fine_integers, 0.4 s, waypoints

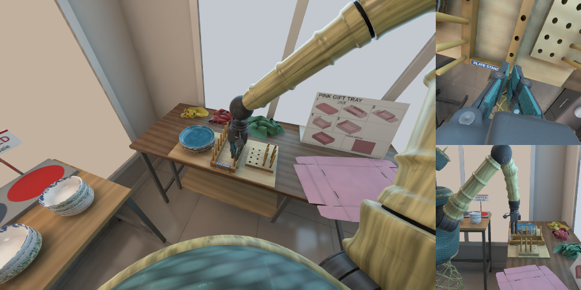R 575 -188 124, 0 0 -100, -52 -85 0, 9. Base. Head -11 43. Camera 131 -16 610, 72 -14 -68, -19 -98 0
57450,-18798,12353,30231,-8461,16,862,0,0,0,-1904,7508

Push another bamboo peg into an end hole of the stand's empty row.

57453,-18936,14204,30234,-8462,13,2179,10,3,1,-1902,7507
